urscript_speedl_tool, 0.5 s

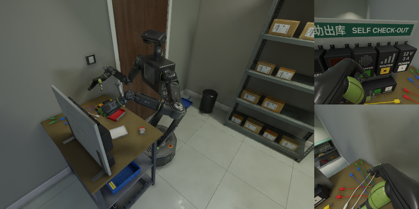R -521 703 1141, -8 63 -77, -99 1 11, 96, tips 15 -12 123, 21 106 124, 4 106 125, -13 107 122, -28 104 102. L -331 632 750, -58 76 30, 59 14 79, 18, tips 15 -24 124, 15 -70 125, 6 -43 74, -10 -40 66, -22 -39 60. Base. Camera 909, 2 60 80, 100 -3 0

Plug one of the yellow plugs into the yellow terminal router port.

speedl(in_tool([0.000, 0.000, 0.000, 0.00, 0.00, 0.00]), a=5) # right
rq_move(0) # right
set_thumb([0.000, 0.000, 0.000]) # right
set_index([0.000, 0.000, 0.000]) # right
set_middle([0.000, 0.000, 0.000]) # right
set_ring([0.000, 0.000, 0.000]) # right
set_little([0.000, 0.000, 0.000]) # right
speedl(in_tool([0.012, 0.052, 0.228, -0.23, -0.01, 0.09]), a=5) # left
rq_move(206) # left
set_thumb([0.000, 0.000, 0.000]) # left
set_index([0.000, 0.000, 0.000]) # left
set_middle([0.000, 0.000, 0.000]) # left
set_ring([0.000, 0.000, 0.000]) # left
set_little([0.000, 0.000, 0.000]) # left
set_base([0.000, 0.000, 0.000])
